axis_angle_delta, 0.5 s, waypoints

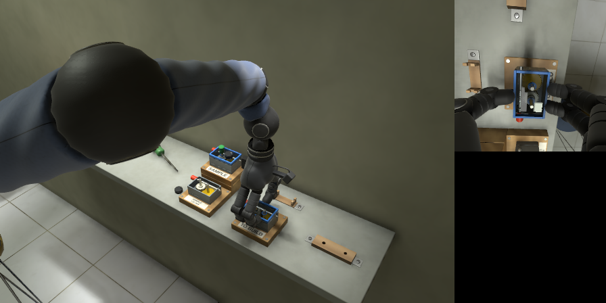R 586 -659 52, -3 -1 -100, -100 0 3, 46, tips 0 -35 158, 15 34 160, -15 34 159. Base. Camera 0 -1021 758, 63 49 -60, 59 -81 -4

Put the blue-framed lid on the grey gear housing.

position: -0.1 0.0 -1.9; rotation: 0.89 0.45 0.10 0.1; gripper: 3.1; thumb: 0.0 1.4 -0.4; index: 0.0 -1.3 -0.4; middle: 0.0 -1.3 -0.3
base: 0.0 0.0 0.0
